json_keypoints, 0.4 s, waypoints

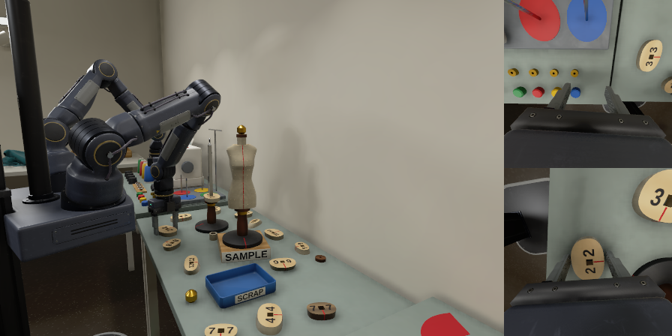R 334 -55 15, -1 0 -100, 100 -4 -1, 68. L 472 208 132, 0 0 -100, -42 -91 0, 66. Base. Camera -250 -1009 429, 73 66 -17, 67 -75 0
{"right": {"points": [334.5, -54.8, 134.9, 289.6, -53.4, 15.2, 377.8, -57.0, 14.6]}, "left": {"points": [472.3, 207.7, 252.3, 454.2, 168.9, 132.3, 490.5, 246.5, 132.3]}, "base": [0.0, 0.0, 0.000]}

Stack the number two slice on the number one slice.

{"right": {"points": [334.2, -54.9, 138.9, 295.2, -53.6, 19.1, 372.2, -56.8, 18.8]}, "left": {"points": [471.6, 207.3, 252.9, 453.5, 168.6, 132.9, 489.8, 246.2, 132.9]}, "base": [0.4, 0.5, 0.000]}
